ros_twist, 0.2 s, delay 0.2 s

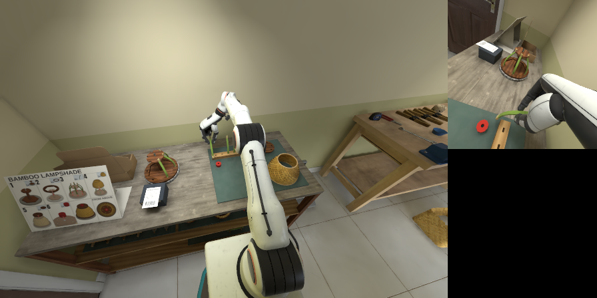R 753 84 162, -15 -4 -99, 15 99 -6, 0, tips 21 52 177, 23 80 178, 9 63 93, -14 59 83, -31 58 75. Base. Camera 23 140 822, 69 -14 -71, -19 -98 0

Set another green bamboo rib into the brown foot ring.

twist: {linear: {x: -0.082, y: 0.263, z: 0.067}, angular: {x: -0.29, y: 0.19, z: -0.46}}
gripper: {position: 0.000}
thumb: {thumb_x: 0.000, thumb_y: 0.005, thumb_z: -0.003}
index: {index_x: 0.000, index_y: -0.005, index_z: 0.000}
middle: {middle_x: 0.000, middle_y: 0.000, middle_z: 0.000}
ring: {ring_x: 0.001, ring_y: 0.005, ring_z: -0.004}
little: {little_x: -0.001, little_y: 0.001, little_z: -0.007}
cmd_vel: {linear: {x: 0.000, y: 0.000}, angular: {z: 0.00}}
